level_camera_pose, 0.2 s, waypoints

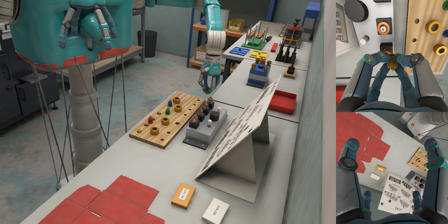R -182 193 676, 0 100 0, 68 0 73, 126, tips 0 -73 123, 72 0 123, 0 72 123, -72 0 123. L 200 494 1065, -1 100 0, -96 -1 -28, 13, tips 0 13 123, 13 0 123, 0 -13 123, -13 0 123. Base. Camera 1434, 3 50 87, 100 -6 0
R455548419500600500568500573126t500500500i500500500m500500500r500500500 L550624516499600500404499472013t500500500i500500500m500500500r500500500 B500500500

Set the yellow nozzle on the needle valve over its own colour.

L554625517500600500405500468000t500491495i487500493m500514492r513500494
